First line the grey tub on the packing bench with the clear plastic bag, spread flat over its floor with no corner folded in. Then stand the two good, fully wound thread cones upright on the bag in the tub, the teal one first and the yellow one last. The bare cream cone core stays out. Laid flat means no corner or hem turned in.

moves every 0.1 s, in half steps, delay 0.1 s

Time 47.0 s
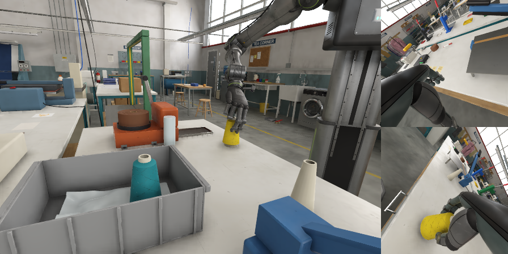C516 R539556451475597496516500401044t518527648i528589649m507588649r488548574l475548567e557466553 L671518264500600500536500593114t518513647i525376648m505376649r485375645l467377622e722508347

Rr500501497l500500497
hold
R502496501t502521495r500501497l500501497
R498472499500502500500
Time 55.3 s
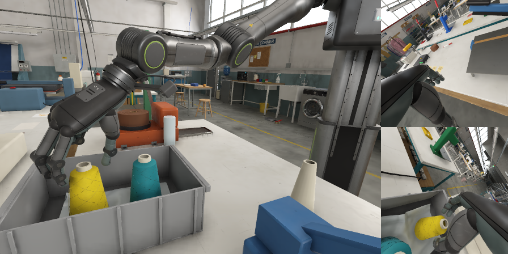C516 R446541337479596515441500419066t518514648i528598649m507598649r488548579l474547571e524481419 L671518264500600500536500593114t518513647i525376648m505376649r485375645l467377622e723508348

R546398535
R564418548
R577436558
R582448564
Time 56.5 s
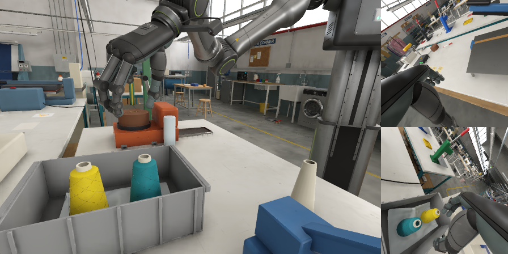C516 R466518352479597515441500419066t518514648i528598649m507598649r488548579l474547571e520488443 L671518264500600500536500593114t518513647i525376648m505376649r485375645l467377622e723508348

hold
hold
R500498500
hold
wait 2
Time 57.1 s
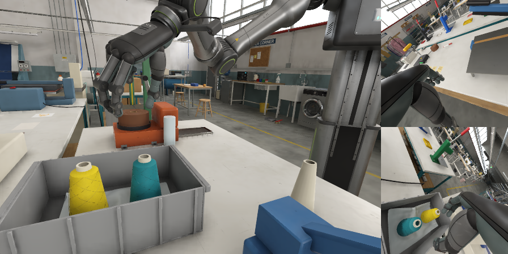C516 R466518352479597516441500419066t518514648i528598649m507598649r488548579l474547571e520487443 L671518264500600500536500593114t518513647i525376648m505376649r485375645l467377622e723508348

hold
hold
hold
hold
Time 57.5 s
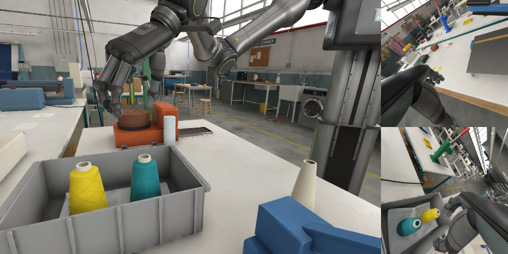C516 R466518352479597515441500419066t518514648i528598649m507598649r488548579l474547571e520487443 L671518264500600500536500593114t518513647i525376648m505376649r485375645l467377622e723508348

hold
hold
hold
hold
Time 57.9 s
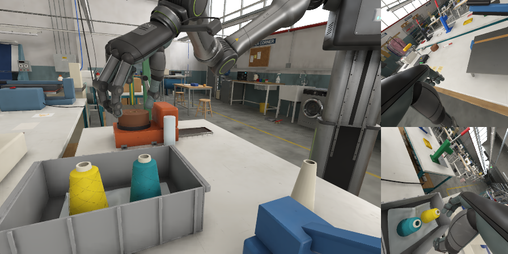C516 R466518352479597515441500419066t518514648i528598649m507598649r488548579l474547571e520487443 L671518264500600500536500593114t518513647i525376648m505376649r485375645l467377622e723508348

done
